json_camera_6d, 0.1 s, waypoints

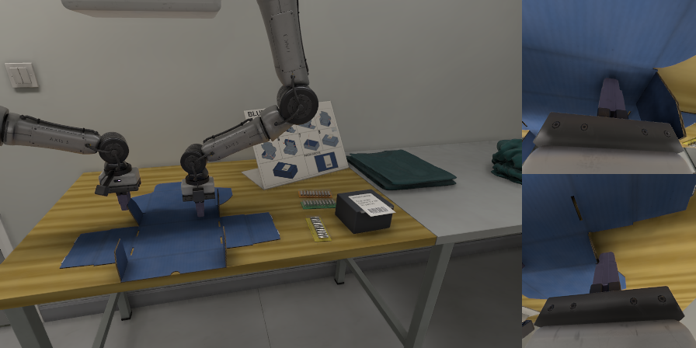R -396 87 850, 1 92 40, -98 9 -18, 0. L -188 115 907, 1 92 40, 98 -9 18, 0. Base. Camera 480, -1 -92 -40
{"right": {"position": [-0.396, 0.087, 0.850], "rotation": [0.199, 0.393, -0.898, -0.980, 0.086, -0.180], "gripper": 0.000}, "left": {"position": [-0.188, 0.115, 0.907], "rotation": [-0.200, -0.389, 0.899, 0.980, -0.085, 0.181], "gripper": 0.000}, "base": [0.000, 0.000, 0.000]}

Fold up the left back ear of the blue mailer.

{"right": {"position": [-0.367, 0.076, 0.852], "rotation": [0.203, 0.383, -0.901, -0.979, 0.091, -0.181], "gripper": 0.000}, "left": {"position": [-0.188, 0.124, 0.911], "rotation": [-0.204, -0.389, 0.898, 0.979, -0.088, 0.185], "gripper": 0.000}, "base": [0.000, 0.000, 0.000]}
